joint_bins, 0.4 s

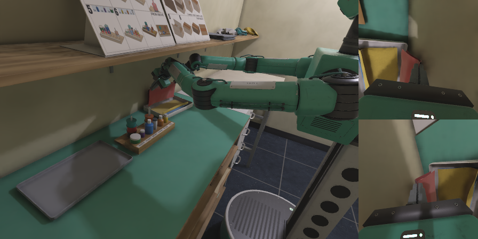R joints 79 22 -80 67 -134 66 -32, 860 -157 149, 63 -7 -77, -77 10 -63, 2. L joints 77 11 -74 53 48 -60 -51, 889 62 149, 63 -8 -77, 76 -10 64, 3. Torso joints 605. Base. Camera 231 948 546, 40 -78 -48, -86 -50 10

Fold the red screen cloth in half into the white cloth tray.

126 129 126 130 124 126 131 0 126 129 128 129 126 129 129 0 128 128 128 128
